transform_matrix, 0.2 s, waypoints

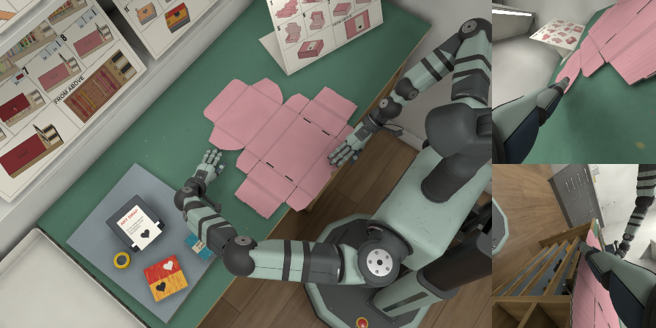R 319 -149 776, 32 12 -94, 3 99 14, 26, tips 46 87 63, 22 121 80, 3 130 85, -15 122 82. L 599 208 799, 8 -21 -97, -36 90 -22, 25, tips 46 -87 63, 23 -121 81, 4 -129 86, -15 -122 82. Base. Camera 140 518 2119, 28 -29 -92, -78 -62 -4
right matrix: -0.948 0.033 0.317 0.319 0.074 0.990 0.119 -0.149 -0.310 0.136 -0.941 0.776; gripper: 0.026; thumb: 0.046 0.087 0.063; index: 0.022 0.121 0.080; middle: 0.003 0.130 0.085; ring: -0.015 0.122 0.082
left matrix: -0.928 -0.364 0.082 0.599 -0.374 0.904 -0.207 0.208 0.001 -0.222 -0.975 0.799; gripper: 0.025; thumb: 0.046 -0.087 0.063; index: 0.023 -0.121 0.081; middle: 0.004 -0.129 0.086; ring: -0.015 -0.122 0.082
base: 0.000 0.000 0.000

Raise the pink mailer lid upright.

right matrix: -0.947 0.043 0.319 0.318 0.083 0.990 0.113 -0.149 -0.311 0.134 -0.941 0.761; gripper: 0.024; index: 0.023 0.120 0.082; middle: 0.003 0.128 0.085
left matrix: -0.931 -0.356 0.082 0.602 -0.365 0.906 -0.215 0.206 0.002 -0.230 -0.973 0.790; index: 0.023 -0.120 0.081
